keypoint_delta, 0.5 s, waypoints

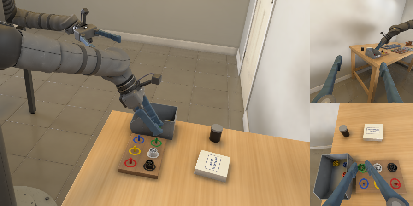R 55 613 859, 57 82 -3, -5 0 -100, 23. L -165 536 1333, 74 7 -67, -68 12 -73, 124. Camera 690, 4 52 85, 100 -8 0

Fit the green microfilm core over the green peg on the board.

R500518494498500497503500515
